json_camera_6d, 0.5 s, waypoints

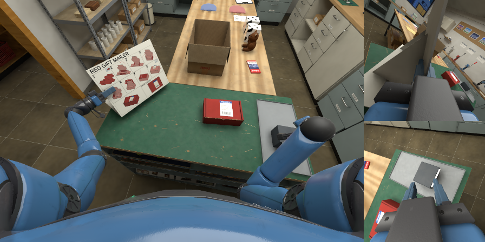R 522 42 598, 56 8 83, 37 86 -34, 45. L -394 -179 793, 65 -64 42, 67 22 -71, 7. Base. Head 0 58. Camera 769, 0 -53 -85
{"right": {"position": [0.522, 0.042, 0.598], "rotation": [0.741, -0.496, -0.452, 0.372, 0.864, -0.338], "gripper": 0.045}, "left": {"position": [-0.394, -0.179, 0.793], "rotation": [-0.360, -0.739, -0.569, 0.670, 0.219, -0.709], "gripper": 0.007}, "base": [0.000, 0.000, 0.000], "head": [0.000, 1.013]}

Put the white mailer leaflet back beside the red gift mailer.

{"right": {"position": [0.522, 0.042, 0.598], "rotation": [0.741, -0.496, -0.452, 0.372, 0.864, -0.338], "gripper": 0.045}, "left": {"position": [-0.362, -0.185, 0.741], "rotation": [-0.339, -0.755, -0.561, 0.612, 0.276, -0.741], "gripper": 0.000}, "base": [0.000, 0.000, 0.000], "head": [0.001, 1.013]}
